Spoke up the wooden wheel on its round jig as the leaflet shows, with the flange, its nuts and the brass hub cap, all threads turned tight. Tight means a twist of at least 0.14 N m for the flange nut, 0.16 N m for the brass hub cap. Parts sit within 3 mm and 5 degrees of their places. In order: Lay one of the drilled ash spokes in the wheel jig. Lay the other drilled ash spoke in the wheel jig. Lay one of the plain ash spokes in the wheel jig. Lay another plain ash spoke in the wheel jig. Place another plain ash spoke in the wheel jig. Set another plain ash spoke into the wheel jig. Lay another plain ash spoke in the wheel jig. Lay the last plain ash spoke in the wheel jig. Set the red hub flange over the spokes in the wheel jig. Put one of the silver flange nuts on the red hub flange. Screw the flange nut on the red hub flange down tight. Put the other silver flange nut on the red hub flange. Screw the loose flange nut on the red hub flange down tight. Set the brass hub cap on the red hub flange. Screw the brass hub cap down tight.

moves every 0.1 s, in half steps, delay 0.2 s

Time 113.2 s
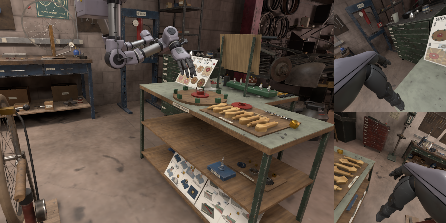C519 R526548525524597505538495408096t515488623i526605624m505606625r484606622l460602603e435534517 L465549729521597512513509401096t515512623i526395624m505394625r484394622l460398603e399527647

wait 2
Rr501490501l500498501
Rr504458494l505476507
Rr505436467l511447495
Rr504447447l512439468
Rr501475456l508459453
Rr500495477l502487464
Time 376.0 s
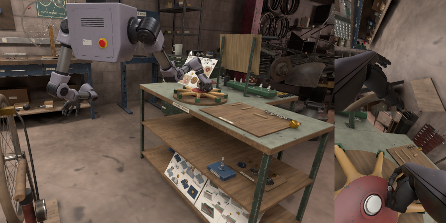C519 R571598632494599511582511444006t515531608i522560609m505543566r488541559l473538553e507560574 L328647610482585451584487448096t515512623i526395624m505394625r484394622l460398603e345582542

R500500500500498500500r500500504
R502502502504462498500m500500503
R502502502507416491500
R502502498509388487500
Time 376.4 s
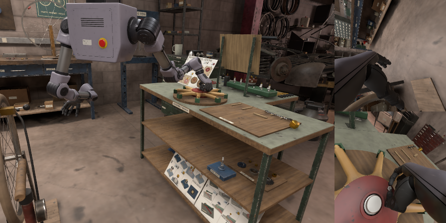C519 R571598632494599511584511447006t515531608i522561609m505543573r489540565l473537559e507560574 L328647610482585451584487448096t515512623i526395624m505394625r484394622l460398603e345582542

R502500498511380487500
R502500502511378487500
R504498502512376484500
R502498502512378484500
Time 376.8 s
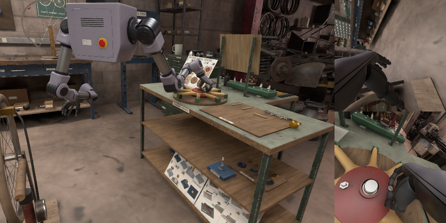C519 R571599633493599512598504522006t515531608i522561609m505543574r489540566l473537559e508571557 L328647609482585451584487448096t515512623i526395624m505394625r484394622l460398603e345582542

R502498502513378486500
R502500502513378486500
R504500500513384486500
R504498500511416491500
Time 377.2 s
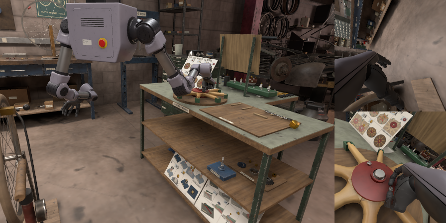C519 R572599633493599512546493588006t516532608i522561609m505543574r489540566l473537559e521571539 L328647609483585451584487448096t515512623i526395624m505394625r484394622l460398603e345582542

R504498500506462497500t499499501
R500500500i500496500
R498502500
Ri499495500
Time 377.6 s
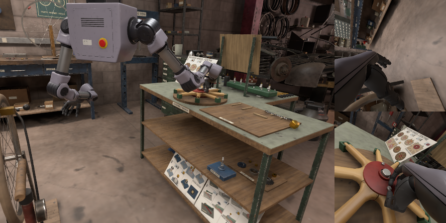C519 R572598633493599514499486599006t515532608i522561609m505543574r489540566l473537559e531563537 L329647610482585451584487448096t515512623i526395624m505394625r484394622l460398603e345582542

Rt500501500i500500499
Rt501504499i500498498m500500499r500500499l500500499
Rt501508497i500495496m500500497r500500497l500500498
Rt501508497i499494497l500500497
R500500500500502500500t501506498m500500497r500500497
R500502498498532504500m500500497r500500497l500500498
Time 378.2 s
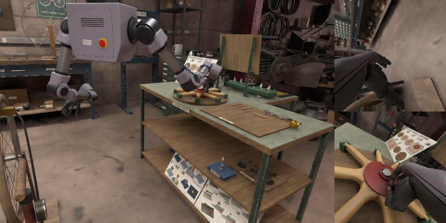C519 R572598633492599514500486599002t516533608i522558608m505543573r489540565l473537558e531563537 L328647610482585451584487448096t515512623i526395624m505394625r484394622l460398603e345582542

R500502498493576509500m500500497l500500498
R498502496491606513500t501507497i500494497m500500497r500500497l500500498
R498502496491618513500t501508497i499493497m500500497r500501497l500500498
R498502496491622513500t501509496i499492496m500500497l500501498
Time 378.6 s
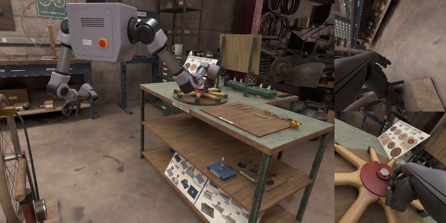C519 R572598633493599513524489596001t515534608i522557608m505543569r489540561l473537555e528566536 L329647610482585451584487448096t515512623i526395624m505394625r484394622l460398603e345582542

R498500496489622513500t502509496m500500497r500501498l500501498
R496500498489622513500r500501498
R496500498490624515500m500501498l500501499
R494500501490624515500
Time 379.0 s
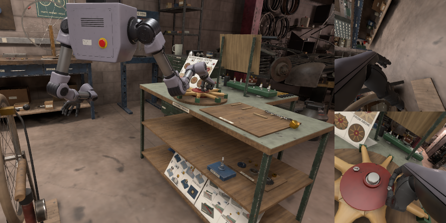C519 R572599632493599513589500546001t514535608i522557608m505543565r488541558l473538553e513573547 L328647610482585451584487448096t515512623i526395624m505394625r484394622l460398603e345582542

R494500503488622516500r500501499l500501499
R494498503489590509500t502504498i500496499
R496498502494546505500t501500500i500500501m500499501r500500501l500499500
R498498502498512502500t501499500i500501500r500499501l500499501
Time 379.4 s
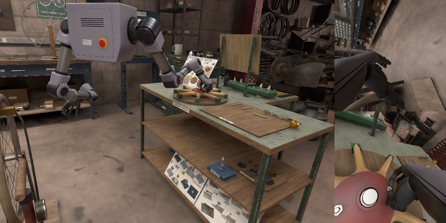C519 R571599632494599513592511462001t513534608i522557608m505544563r488542556l472539552e506565568 L328647609482585451584487448096t515512623i526395624m505394625r484394622l460398603e345582542

Rt501499500
Rt501499500i500501499
Rt500499500i500501500
Rt500499500i500501500
